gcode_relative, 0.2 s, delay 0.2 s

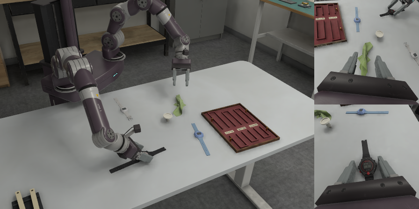R 575 -323 23, 35 63 -69, 88 -48 0, 65. L 520 118 112, 31 -63 -71, -89 -45 0, 52. Base. Camera 1059 -1088 869, -40 72 -56, 87 49 1

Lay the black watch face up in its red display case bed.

T1 G91 G1 X0.4 Y0.3 Z-0.5 A0.1 B0.1 C0.0 S59.0
